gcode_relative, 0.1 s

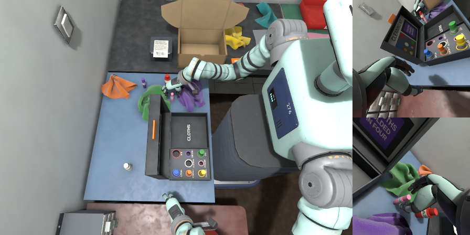R 429 -194 73, 0 0 -100, 100 0 0, 36, tips 13 15 104, 18 64 105, 4 64 105. L 422 288 131, 1 0 -100, -57 82 -1, 40, tips 13 -13 105, 18 -66 106, 3 -66 105. Base. Camera 429 262 870, -2 -39 -92, -100 1 2

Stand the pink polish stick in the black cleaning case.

T1 G91 G1 X0.0 Y0.0 Z-3.1 A0.0 B0.0 C0.0 S36.4
T2 G91 G1 X0.0 Y0.0 Z0.0 A0.0 B0.0 C0.0 S40.8
